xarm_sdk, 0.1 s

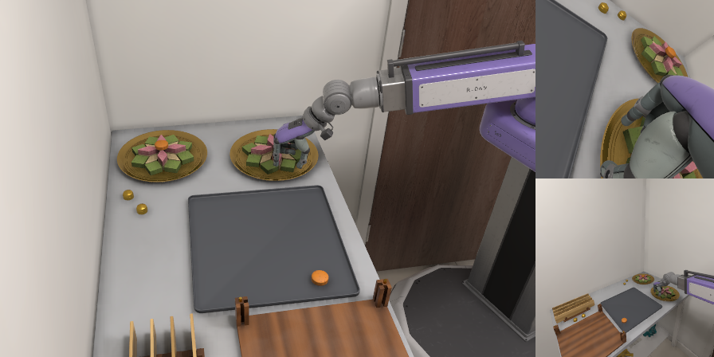R 575 -326 894, -1 -1 -100, 79 -61 0, 26, tips 15 16 122, 15 78 123, 6 36 86, -9 31 78, -18 32 70. Camera 1209 662 1753, -40 -68 -61, -87 49 2
arm.set_servo_cartesian([575.1, -326.0, 894.1, -179.9, 0.5, 52.3])
arm.set_gripper_position(235)
arm.move_thumb(14.6, 16.4, 122.1)
arm.move_index(15.3, 78.2, 123.3)
arm.move_middle(6.1, 36.0, 86.3)
arm.move_ring(-8.6, 31.1, 78.1)
arm.move_little(-18.2, 32.2, 69.8)

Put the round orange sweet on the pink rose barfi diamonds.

arm.set_servo_cartesian([592.0, -271.6, 894.6, -179.8, -0.1, 53.8])
arm.set_gripper_position(236)
arm.move_thumb(14.7, 16.5, 122.1)
arm.move_index(15.2, 78.6, 123.3)
arm.move_middle(6.0, 36.2, 86.5)
arm.move_ring(-8.6, 30.9, 77.7)
arm.move_little(-17.8, 32.0, 69.6)
